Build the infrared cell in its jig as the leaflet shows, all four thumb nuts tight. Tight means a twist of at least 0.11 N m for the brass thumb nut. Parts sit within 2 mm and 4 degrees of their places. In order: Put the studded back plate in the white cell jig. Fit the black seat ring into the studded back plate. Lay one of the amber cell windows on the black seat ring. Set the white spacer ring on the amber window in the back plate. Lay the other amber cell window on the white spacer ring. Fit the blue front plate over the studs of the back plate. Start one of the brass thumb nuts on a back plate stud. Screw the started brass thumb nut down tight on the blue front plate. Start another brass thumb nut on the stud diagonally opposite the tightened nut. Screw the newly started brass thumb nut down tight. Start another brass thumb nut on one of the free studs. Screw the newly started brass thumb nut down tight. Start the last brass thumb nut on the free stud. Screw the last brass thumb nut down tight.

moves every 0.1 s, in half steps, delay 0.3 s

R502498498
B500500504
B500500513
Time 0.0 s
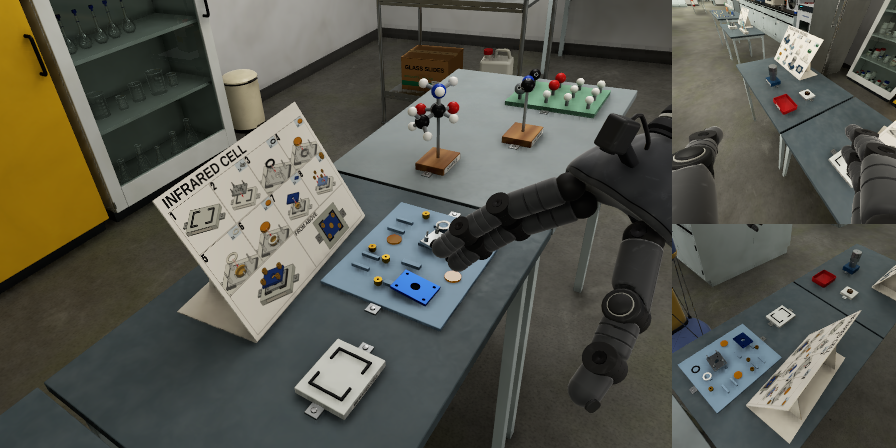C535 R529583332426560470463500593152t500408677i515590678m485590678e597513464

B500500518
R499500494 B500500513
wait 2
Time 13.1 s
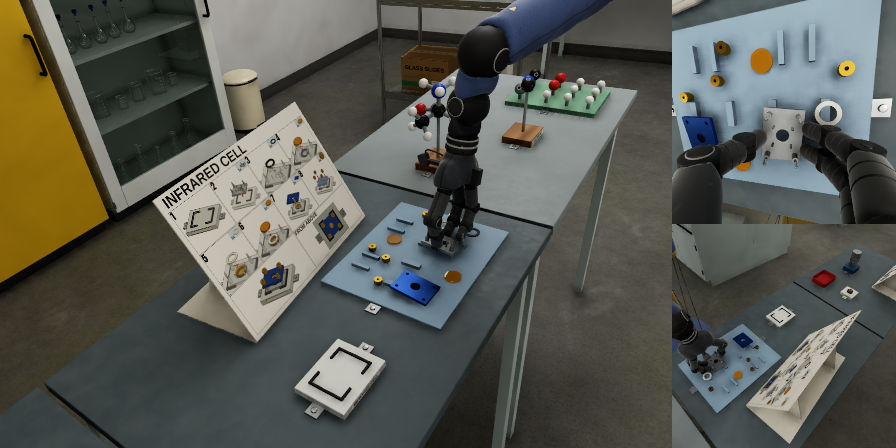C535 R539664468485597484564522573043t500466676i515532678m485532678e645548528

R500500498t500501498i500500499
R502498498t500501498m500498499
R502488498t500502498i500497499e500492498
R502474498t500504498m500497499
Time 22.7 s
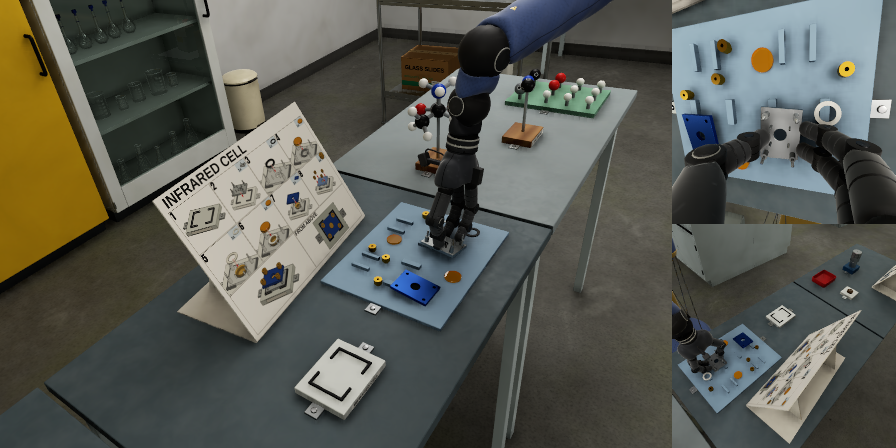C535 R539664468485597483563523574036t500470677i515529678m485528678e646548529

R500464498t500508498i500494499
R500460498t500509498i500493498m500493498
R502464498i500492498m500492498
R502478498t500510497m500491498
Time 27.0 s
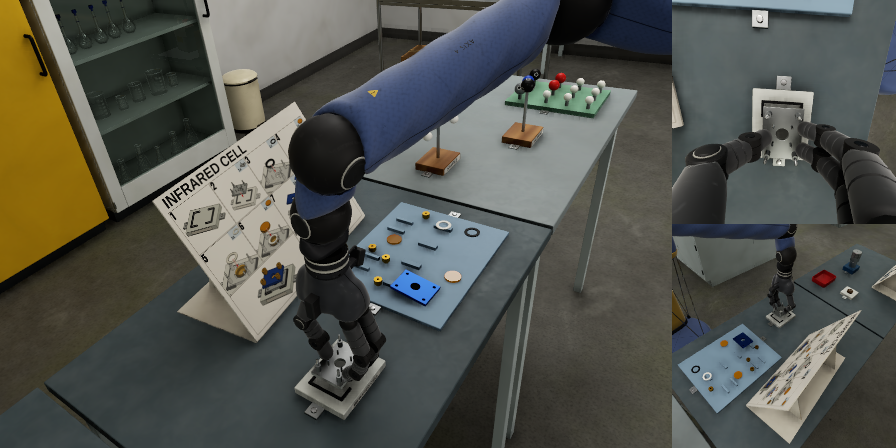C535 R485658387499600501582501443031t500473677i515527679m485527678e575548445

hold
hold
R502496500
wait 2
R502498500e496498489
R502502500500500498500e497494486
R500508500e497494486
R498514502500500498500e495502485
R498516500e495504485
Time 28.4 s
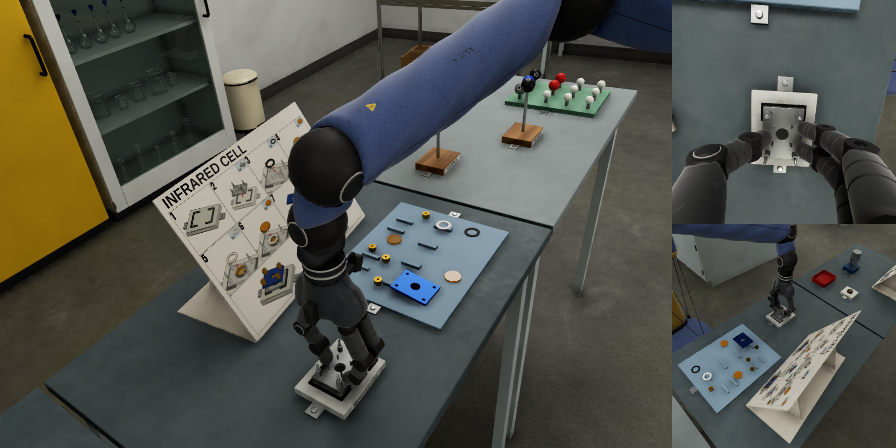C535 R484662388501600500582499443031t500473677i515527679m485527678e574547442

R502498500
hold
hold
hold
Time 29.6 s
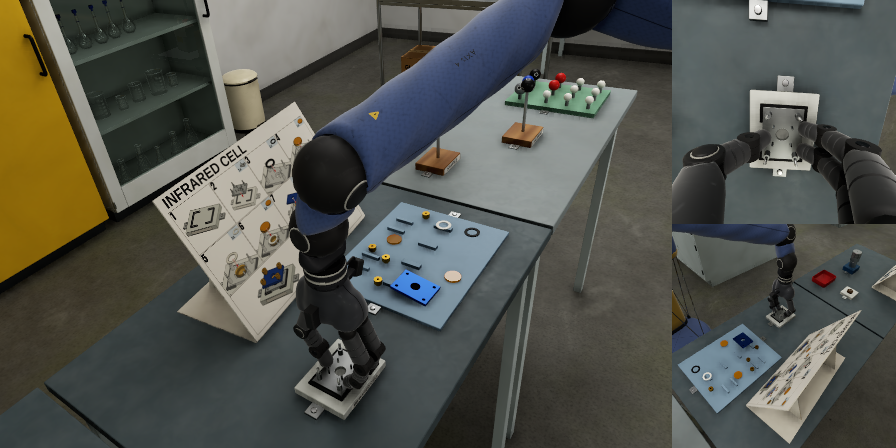C535 R484663388501600500582499443035t500471676i515528678m485528678e574545441

R502496498
R502490498
R502480498
R502468500
R502466500
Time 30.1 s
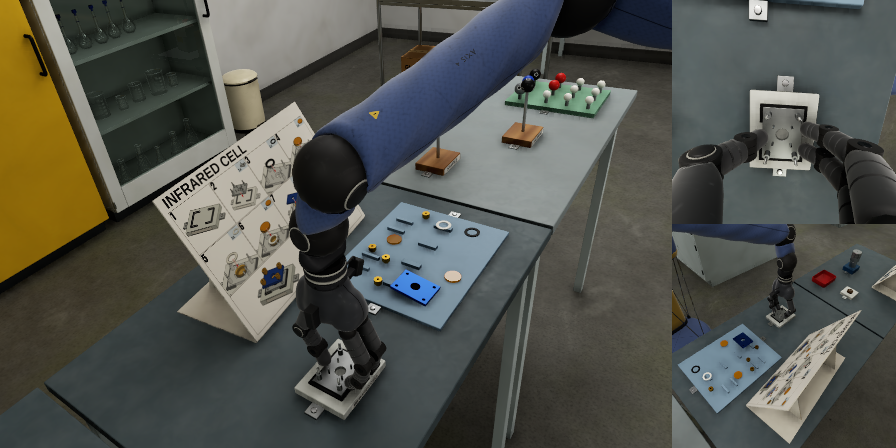C535 R484663388501600500582499443040t500468677i515530678m485530678e575545441

R502474498
R502484498
hold
hold
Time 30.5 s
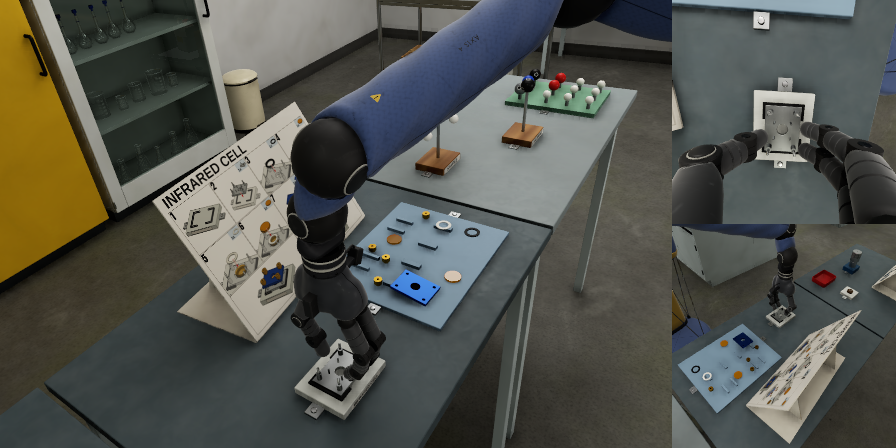C535 R484657388501600500582500443040t500468677i515530678m485530678e575542442

hold
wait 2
R504494501499500506500t500508500i500491500m500491500
R507488505499500515500t500512500i500487500m500487500
R515480513498500529500t500512500
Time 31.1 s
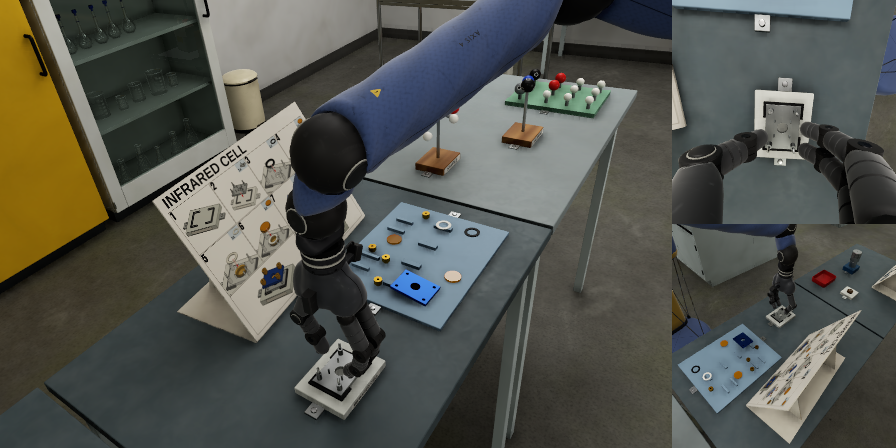C535 R484656388501600500582499443040t500468677i515530678m485530678e575541441

R523474522498500539500t500504499i500496499m500496499
R533466532497500546500t500503500i500498500m500498500e564464619
R544464542498500549500t500505498i500495498m500495498e574458619
R554464554501502551500t500502500i500499500m500499500e581472622
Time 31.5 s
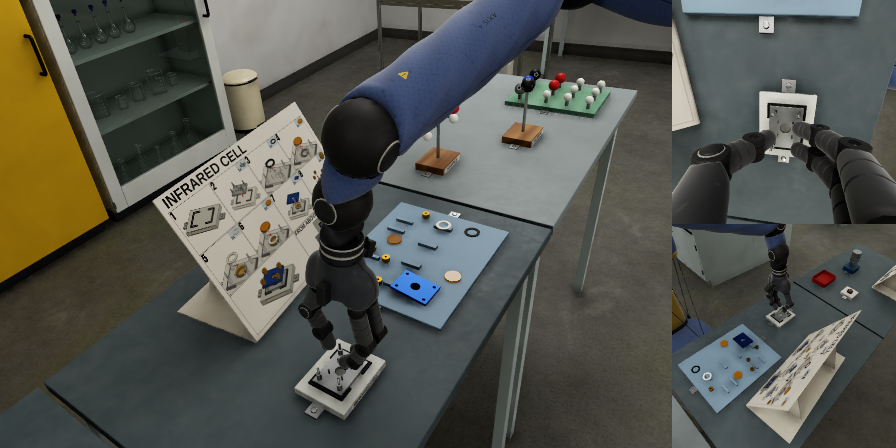C535 R486653391482598500581515443017t500479676i515519678m485519678e583537459

R566466572502502551500t500504499i500496499m500496499e590488626
R578470588506502546500t500499501i500501501m500501501e597494623
R584480597506502529500e591496603
R584490599508504511500e583492585
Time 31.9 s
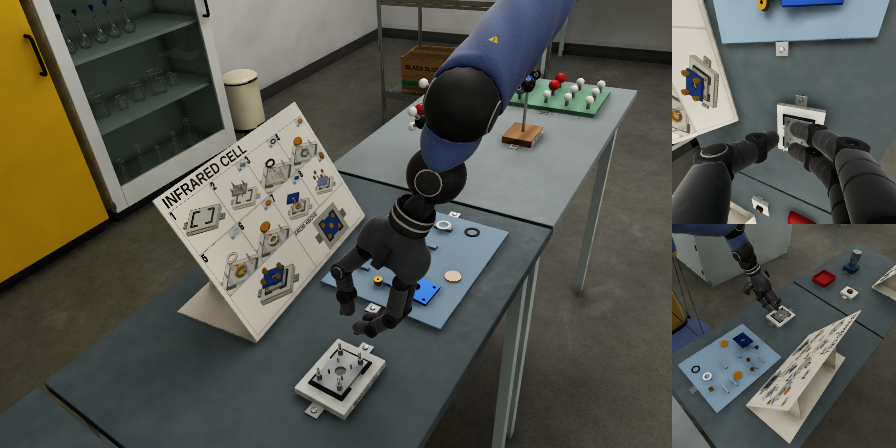C535 R495646401451587500571540442012t500482676i515516677m485516677e595530478

R581496602510504500500i500501500m500501500e578490569
R580498600511504496500e579488563
R583498601511506496500e583490562
R583498601511506494500e584492558
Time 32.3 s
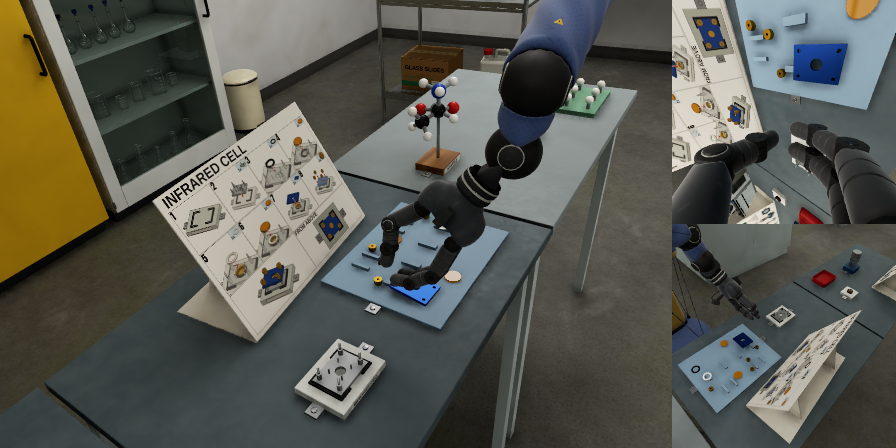C535 R512643423436577506561555443012t500482676i515517678m485517678e614527500

R581500603511506494500e587492555
R581498602511506492500e588494551
R578500596509506484500e583492544
R570502589502506473500e572488532
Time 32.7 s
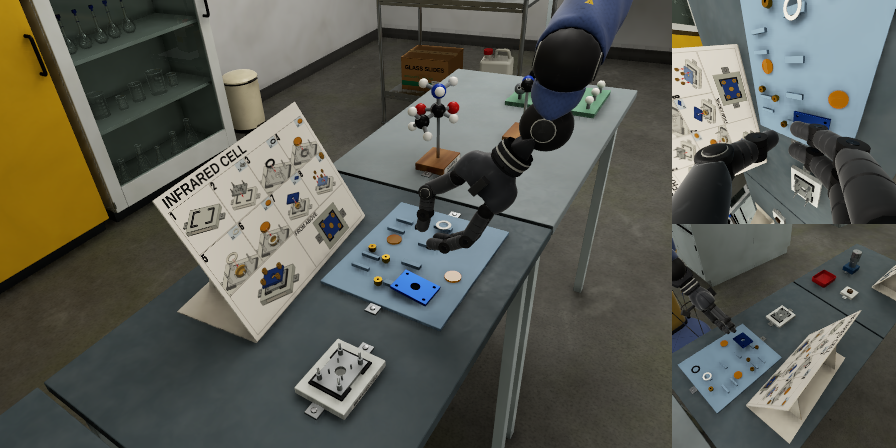C535 R530642446438577514561558446013t500482676i515517678m485517678e633524514

R557516578495504458500e549492520
R542526565487504448500e520498508
R526536546482504444500e485506495
R514540530480502445500e454516485
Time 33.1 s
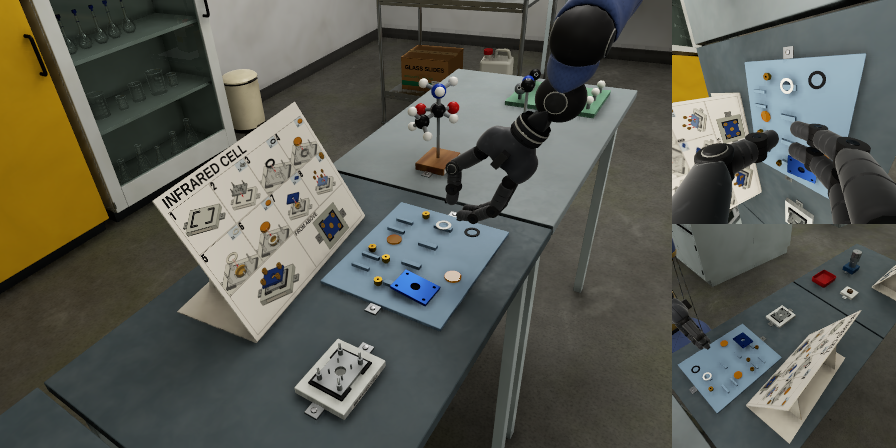C535 R546644467450585518566551445013t500482676i515517678m485517678e651522523

R505540515482500453500e441520480
R499536504484500463500e440522478
R498526498489502478500e458522486
R500514498e480512494
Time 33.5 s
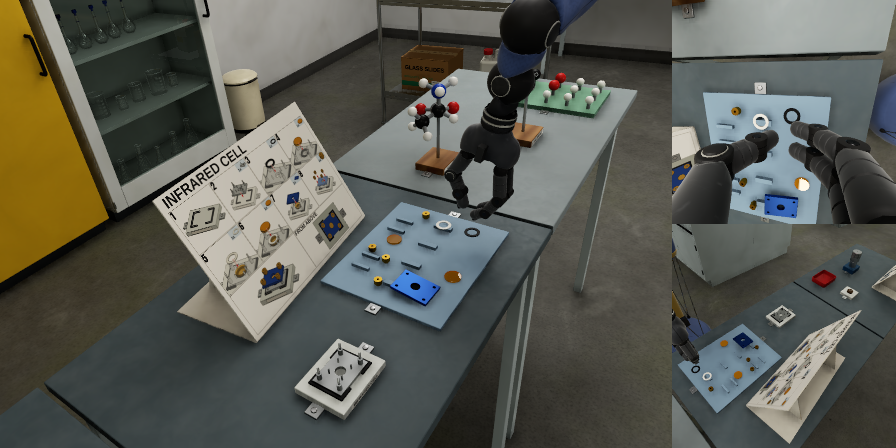C535 R553653476486599506579515440013t500481676i515517678m485517678e650523523

R502502498e491506498
Re494506499
hold
hold
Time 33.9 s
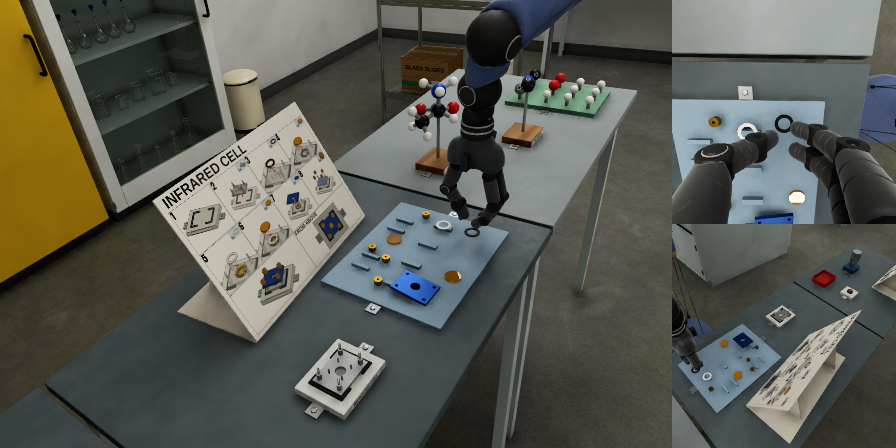C535 R553658476500600500579500439013t500481676i515517678m485517678e642526520

hold
hold
hold
hold
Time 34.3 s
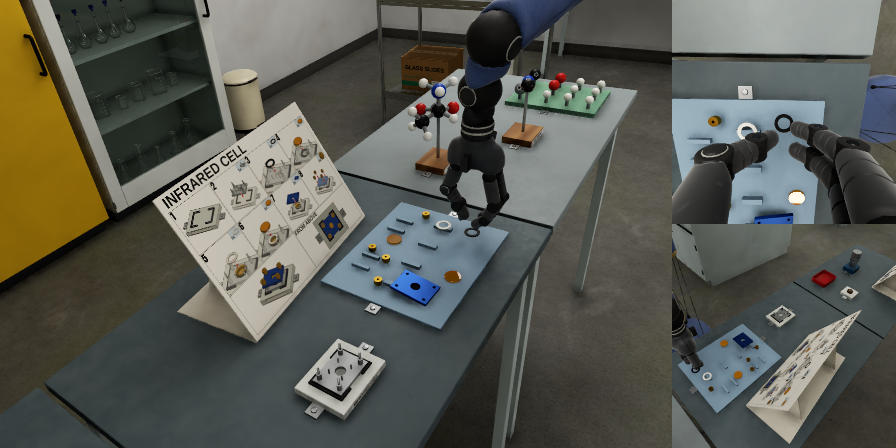C535 R553658476500600500579500439013t500481676i515517678m485517678e642526520

hold
R499496496
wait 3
R502500500
R504504501
R507514503
R507524505
R505528503
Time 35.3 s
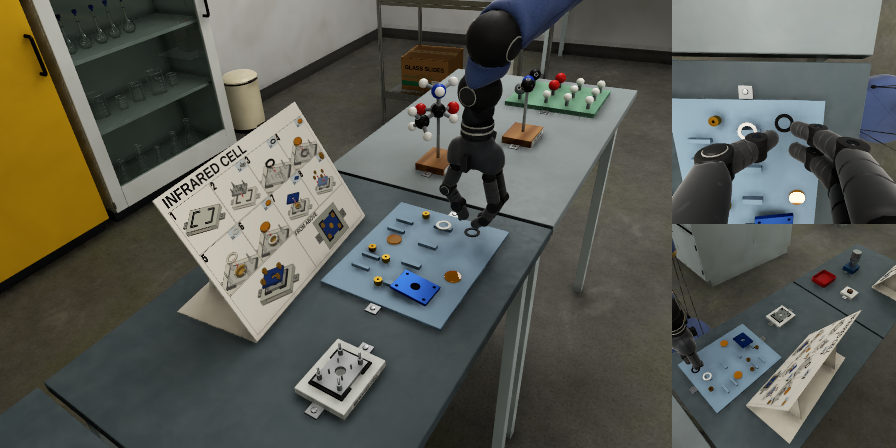C535 R553659476500600500579500439013t500481676i515517678m485517678e642526520

R504524501
R502516498
R502508498
hold
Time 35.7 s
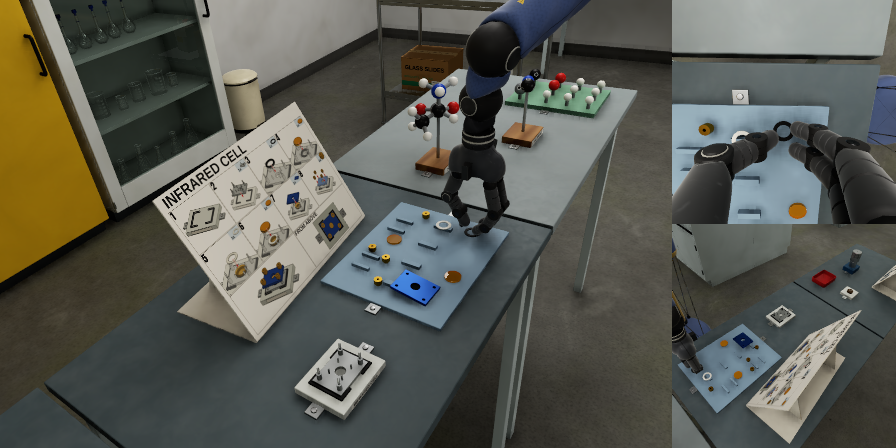C535 R554664477500600500579500439013t500481676i515517678m485517678e642529521

R502498498
hold
hold
Rt500505500i500495500m500495500
hold
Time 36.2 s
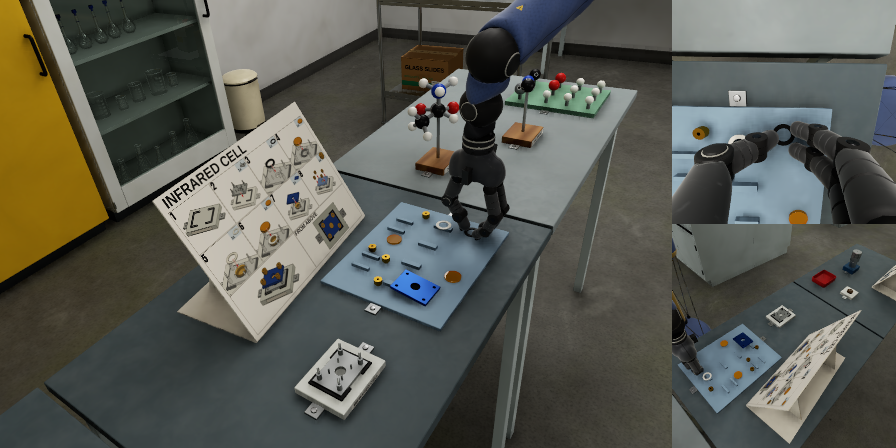C535 R554666477500600500579500439013t500481676i515517678m485517678e641531522

Rm500495500
Ri500495500m500495500
Rt500502499i500498499m500498499
Rt500505498i500496498m500497498
Ri500497498m500497498
R502494498
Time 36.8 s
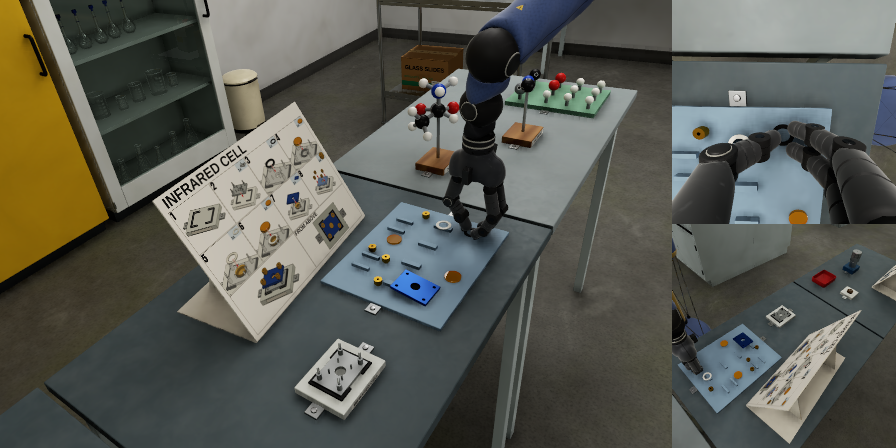C535 R554666477500600500579500439006t500485677i515514679m485514679e641531522

R501484496
R501472496
R500466498
R500464498
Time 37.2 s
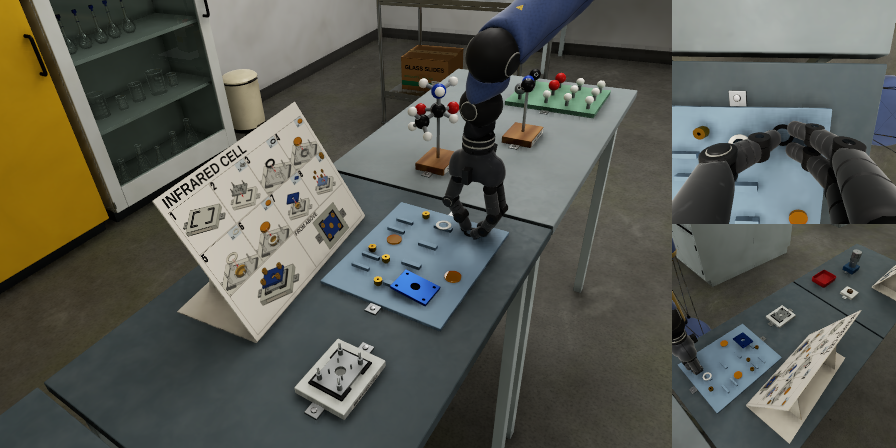C535 R554665477500600500579500439006t500484677i515514678m485513678e642530522

R500470498500500498500
R500480498
R500490498
hold
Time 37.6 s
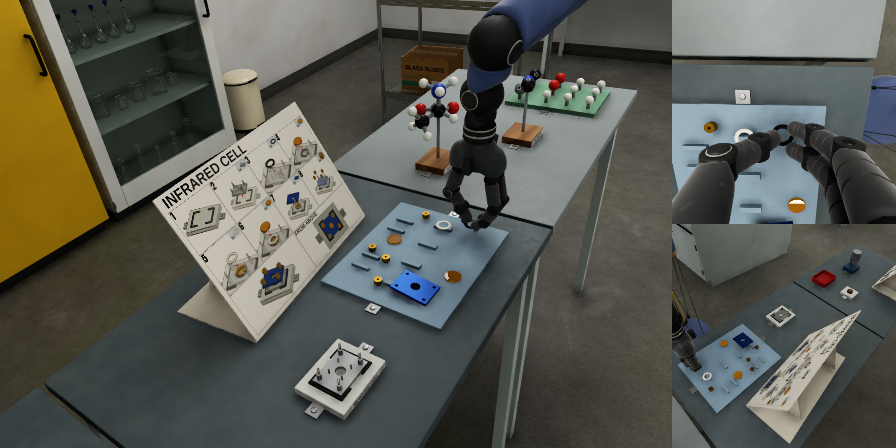C535 R554659477500600500579500439006t500484677i515514678m485513678e643527521

hold
hold
R501492494503500505500e506494501
R498486490507500513500
R492472479514498528500
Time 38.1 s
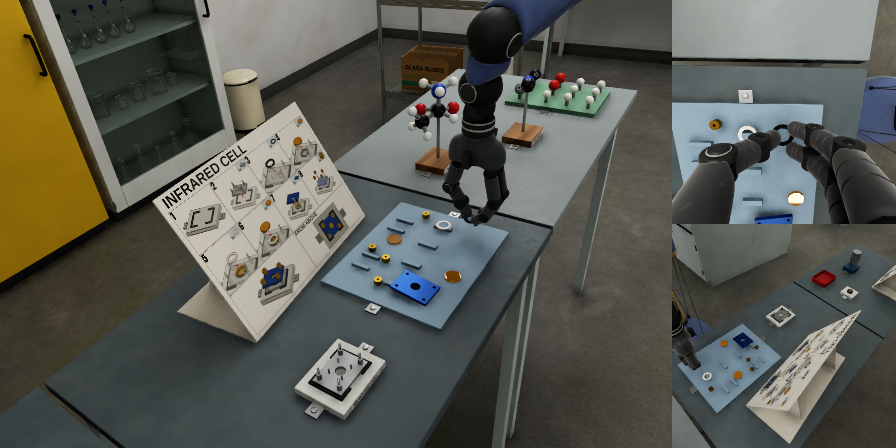C535 R554657477500600500579499439006t500484677i515514678m485513678e643526521

R483462467519498543500
R470456447519498551500
R457456429517498554500e500494498
R441458412513498552500e472498485
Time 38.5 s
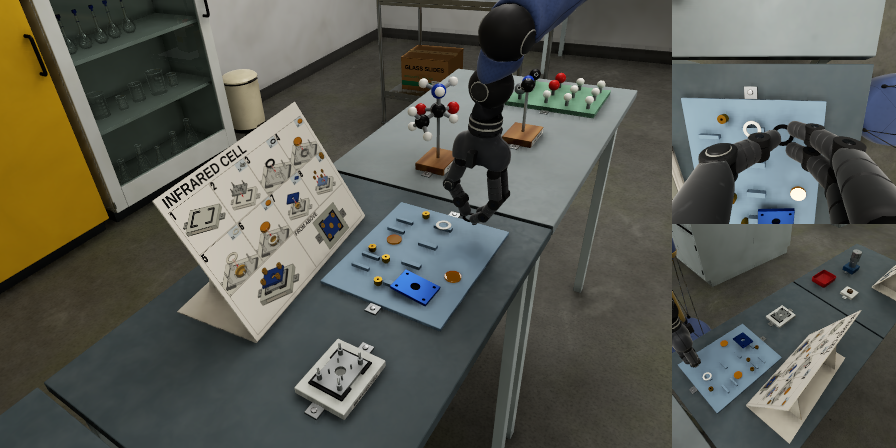C535 R553655476490599505579511440006t500484677i515514678m485513678e647524522

R428464401506496550500e452510477
R422478394499496535500e435518471
R420488392494496520500e420520460
R418496391490494510500e419520454
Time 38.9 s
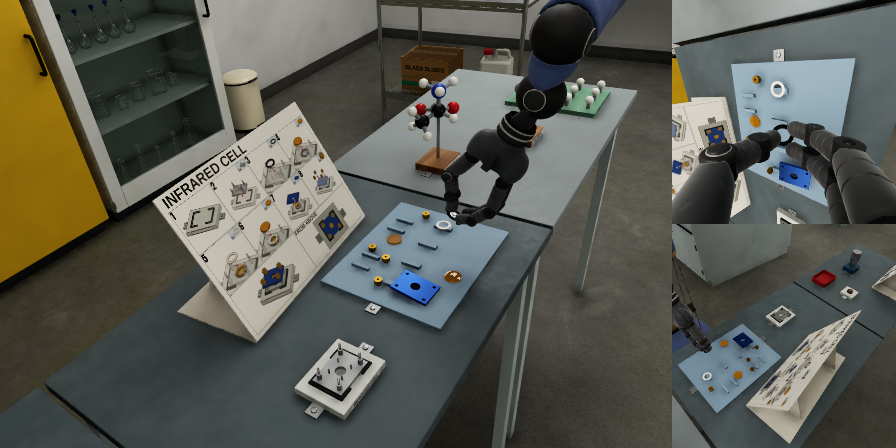C535 R543645462454587516568547444006t500484677i515514678m485513678e646521521

R416498391489494506500e420522451
R416498391489494506500e422524449
R416500391491494506500e423526445
R418498391491494504500e426528442
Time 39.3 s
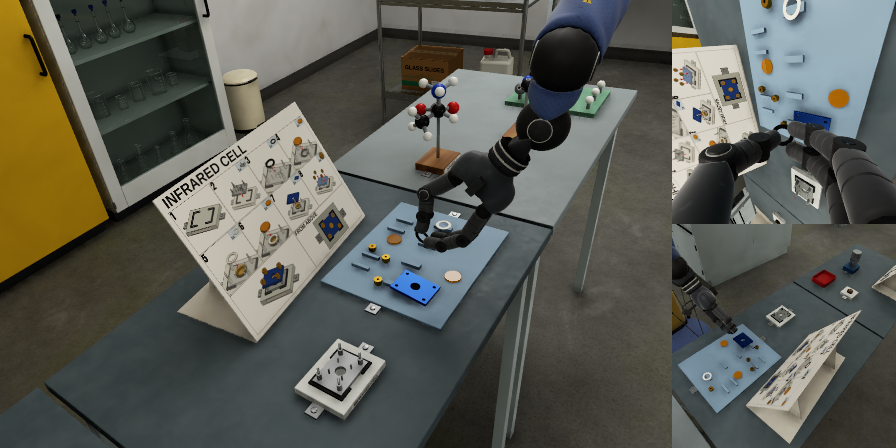C535 R523642437438578511561556444006t500484677i515514678m485513678e624524507

R418500393490494502500e430528441
R419498397490494492500e431522433
R422502404492494479500e427514417
R431510416496496462500e421512398
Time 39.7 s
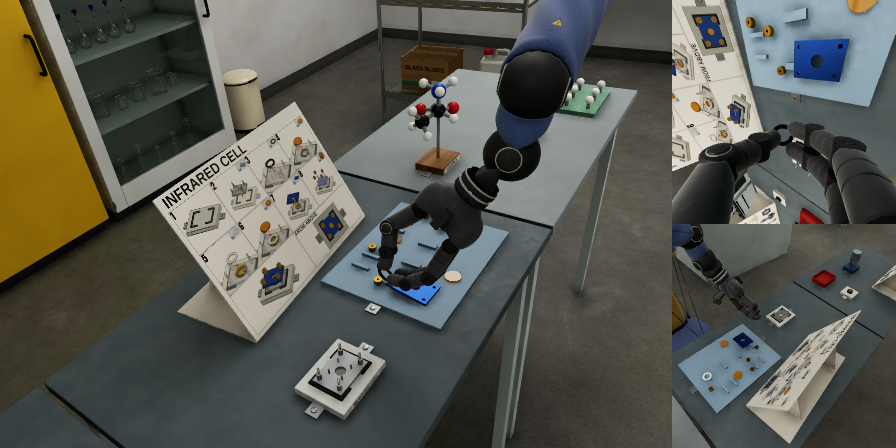C535 R505643413436577503561554442006t500485677i515514678m485513678e607528493

R443520434499498449500e420512384
R459526451500498443500
R473528469503498444500
R484528483504500450500
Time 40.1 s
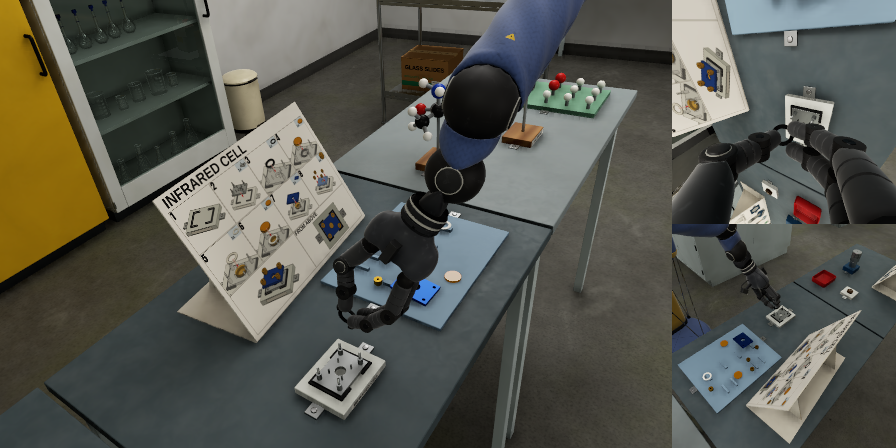C535 R489645394453588498573537443006t500485677i515514678m485513678e591530471

R492528491503500456500
R497520495502500473500
R501512496502500489500
R504504501
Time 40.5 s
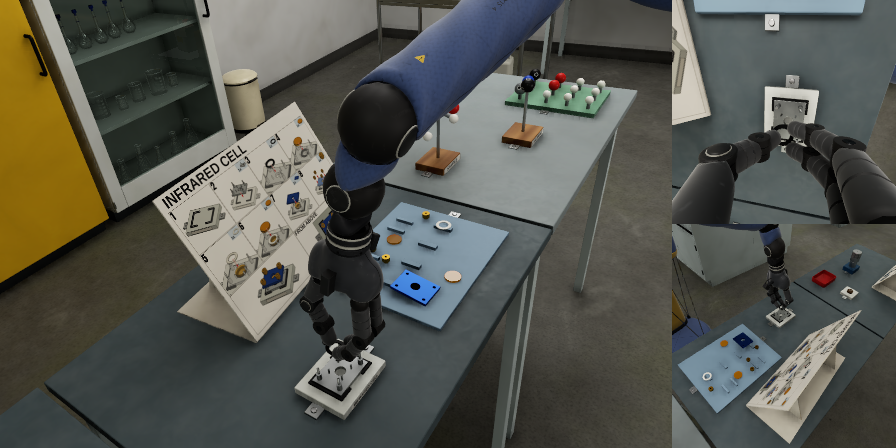C535 R485651389487599499582510443006t500485677i515514678m485513678e581534452

hold
hold
hold
hold
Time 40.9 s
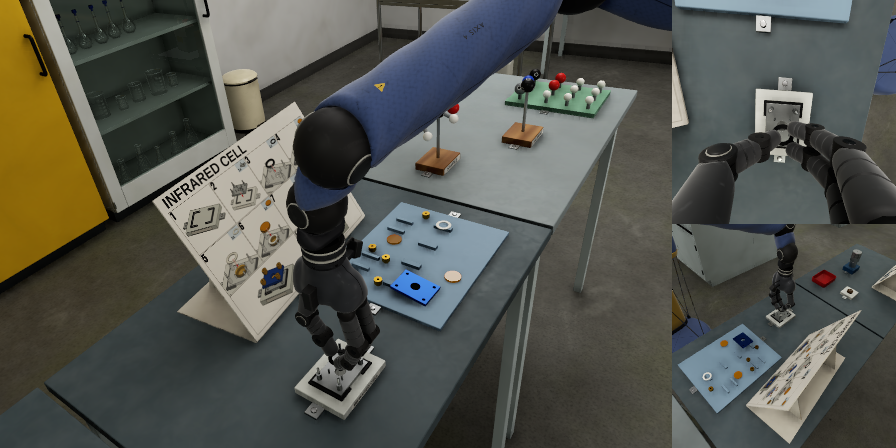C535 R485655388500600500583500444006t500485677i515514678m485513678e576537442

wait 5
R502500498
R502504500500502500500
R500510500
R500516500
R502518500
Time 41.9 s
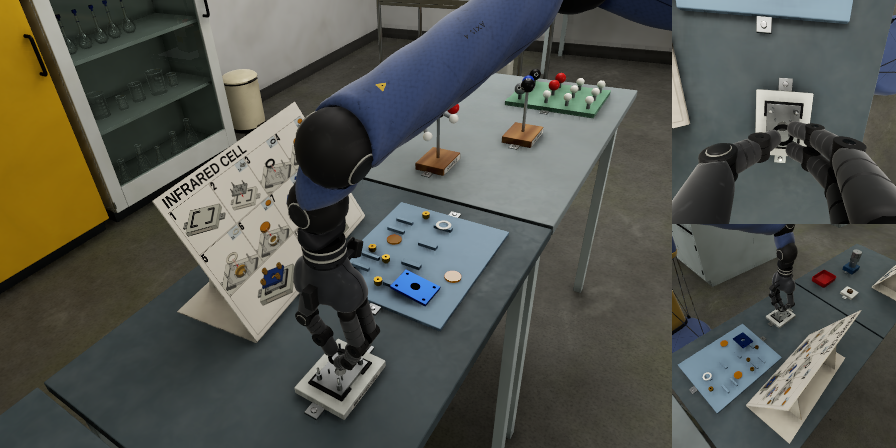C535 R484655388500600500582500443006t500485677i515514678m485513678e576538442

R502518500
R502512500
R502506498
hold
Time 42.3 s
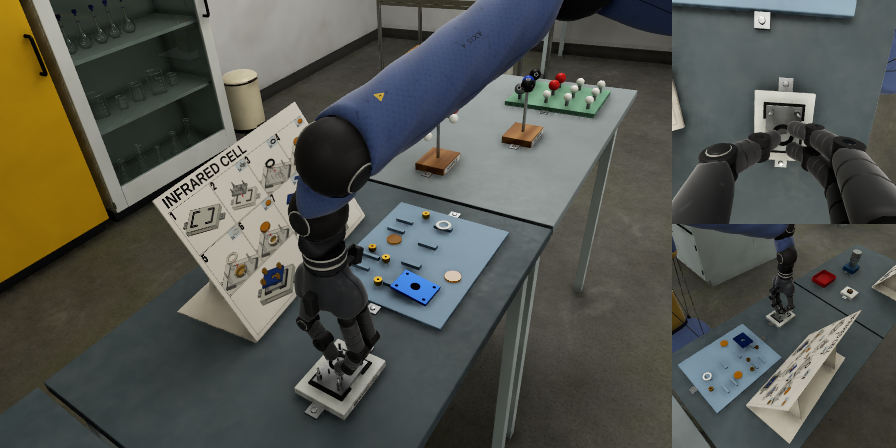C535 R484658389500600500582500443006t500485677i515514678m485513678e576540442

hold
hold
hold
hold
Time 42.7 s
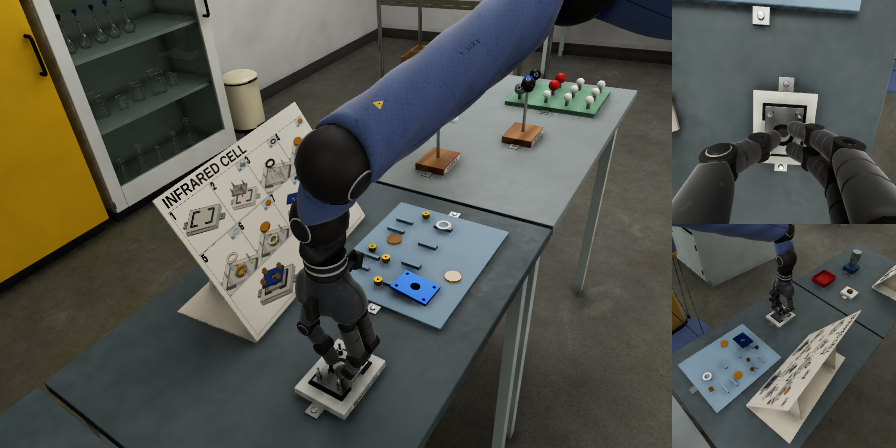C535 R484660389500600500582500443006t500484677i515514678m485513678e575541442

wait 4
R502500500
hold
hold
Rt500504498i500497499m500497499
Rt500501499i500500499m500500499
Rt500498500i500503500m500503500
Rt500497500i500504500m500504500
Rt500496500i500504501m500505501
Rt500498500i500504501
R504494499i500501500m500502500
R502488500
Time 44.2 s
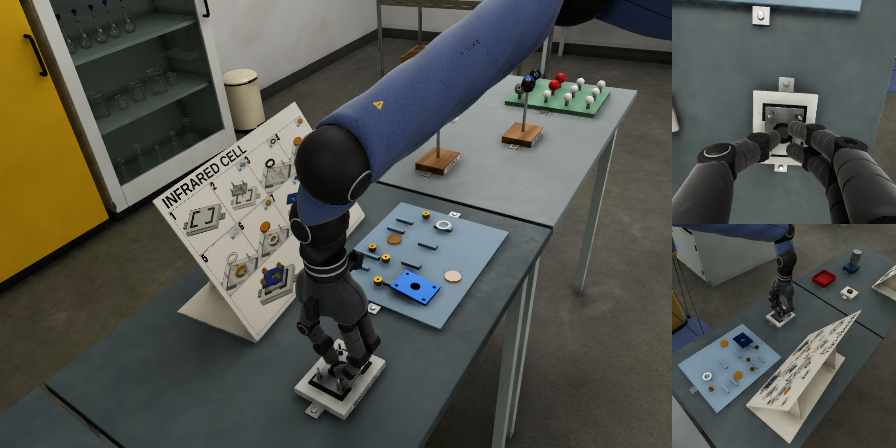C535 R484661389500600500582500443009t500483677i515515677m485515677e575541442

R502478498m500499500
R502468498
R502466498
R502476498
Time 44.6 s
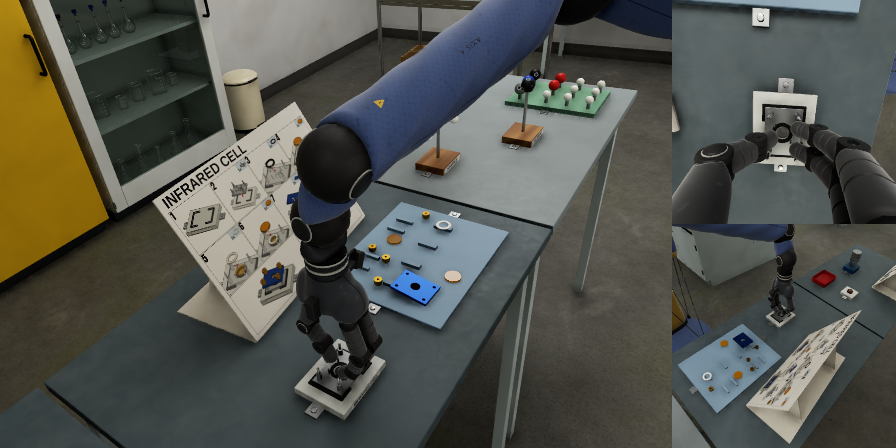C535 R484660389500600500582500443014t500481677i515518678m485518678e576541442

R502486498
hold
hold
hold
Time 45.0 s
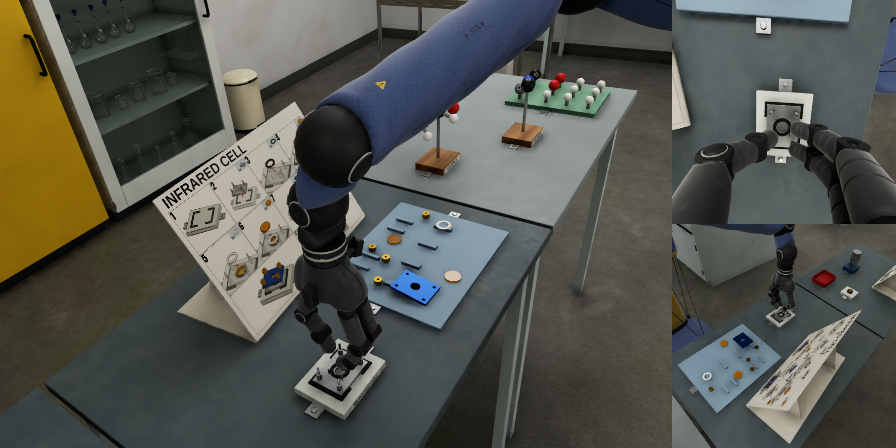C535 R485654389500600500582500443014t500481677i515517678m485517678e576537442

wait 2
R505494503501500506500
R510490508501500514500
R522484518499500527500
R534478526498500537500e553476616
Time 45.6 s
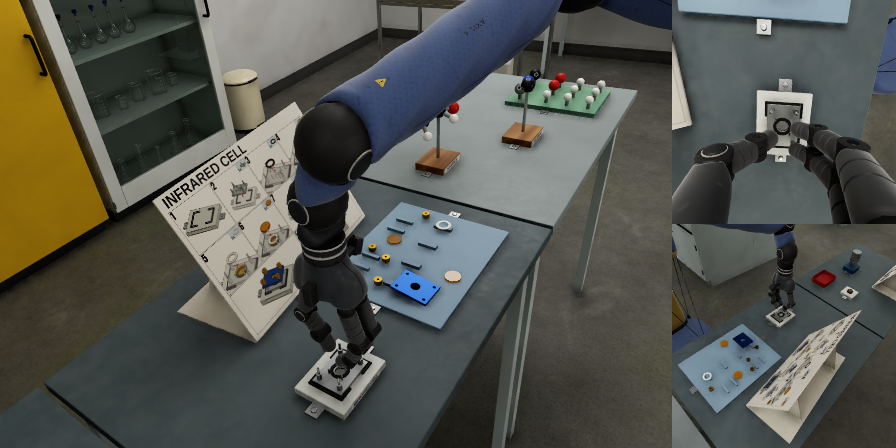C535 R485654389500600500582500443014t500481677i515517678m485517678e577537443

R544474534497500544500
R557472545499500545500
R565472556502498547500e585472621
R577474564504498548500e591468614
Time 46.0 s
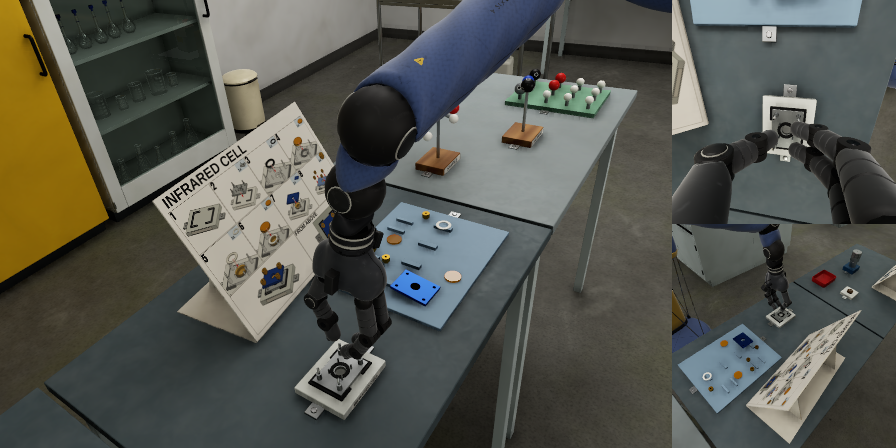C535 R488651393482598500581515443014t500481677i515517678m485517678e584532459

R587474572506500546500e593480609
R590482577507502531500e585492594
R586490580509502512500e575494576
R582500581509502492500e567484557
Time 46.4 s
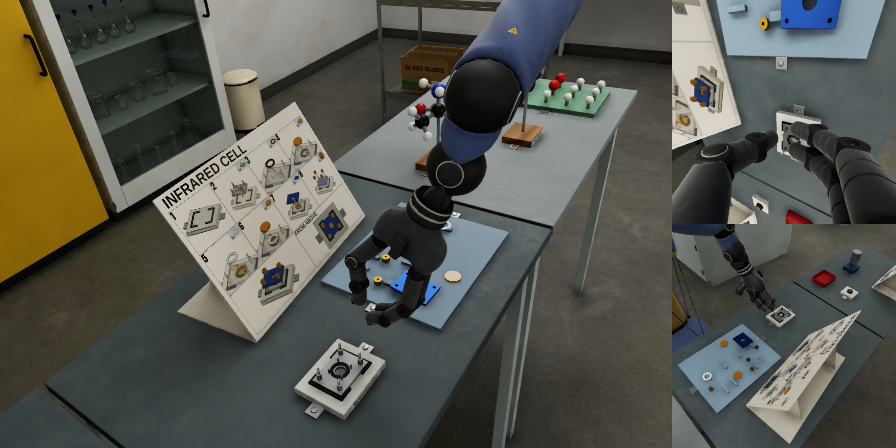C535 R501645405449586501571543444014t500481677i515517678m485517678e602525484

R580502579507502476500e563474546
R575512576504502460500e550478532
R568524569499500447500e530488518
R548534555495500440500e500502500
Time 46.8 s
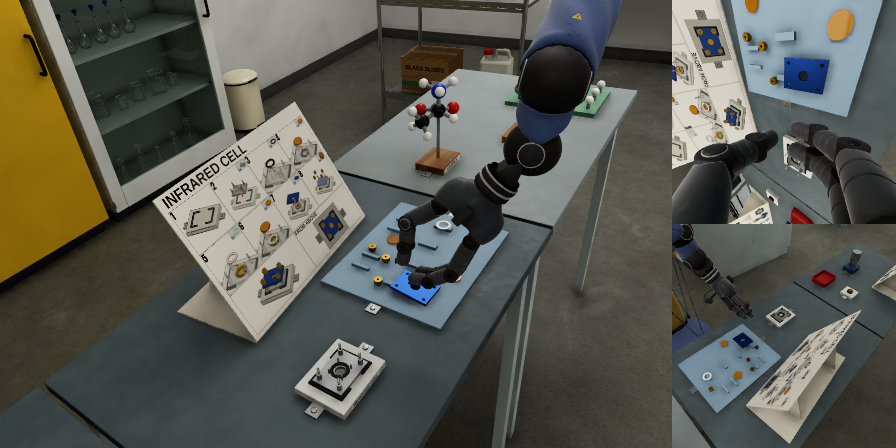C535 R519643423438579506564554446014t500481677i515517678m485517678e618522501

R531540540493500438500e472512483
R515542521493500446500e453520471
R504538507493500457500e446526466
R500528500494500471500
